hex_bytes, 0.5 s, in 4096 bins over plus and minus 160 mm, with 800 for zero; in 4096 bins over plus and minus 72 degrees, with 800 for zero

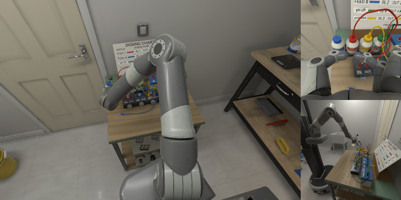R -232 715 706, -10 52 85, 99 -1 12, 15, tips 0 -20 158, 30 123 159, 0 18 160, -30 125 157. Base. Head -28 50. Camera 1665, 0 77 64, 100 0 0

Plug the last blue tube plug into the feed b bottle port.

71383B6627B15B5861E778008008008008008008008008008007F080A800800800800800
